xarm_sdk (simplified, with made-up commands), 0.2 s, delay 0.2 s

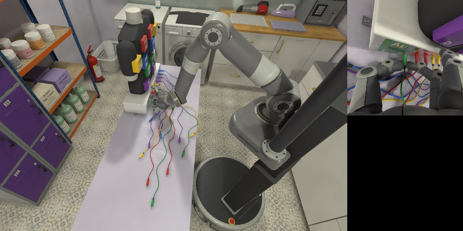R 632 294 48, 74 12 -66, 59 -60 55, 4, tips 0 -15 158, 30 95 177, 0 12 161, -30 95 176. Base. Camera -100 689 887, 51 -39 -76, -58 -82 3
arm.set_servo_cartesian([631.7, 293.6, 47.9, 140.4, -31.2, 67.4])
arm.set_gripper_position(22)
arm.move_thumb(0.0, -15.3, 158.0)
arm.move_index(30.3, 94.6, 176.7)
arm.move_middle(0.0, 11.9, 160.8)
arm.move_ring(-30.3, 94.9, 176.3)
base.move(0.0, 0.0, 0.0)

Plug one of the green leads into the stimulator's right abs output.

arm.set_servo_cartesian([635.9, 297.2, 48.7, 140.5, -31.1, 67.5])
arm.set_gripper_position(0)
arm.move_thumb(0.0, 2.7, 146.0)
arm.move_index(30.3, 93.7, 176.8)
arm.move_middle(0.0, -17.1, 138.8)
arm.move_ring(-30.3, 94.1, 176.2)
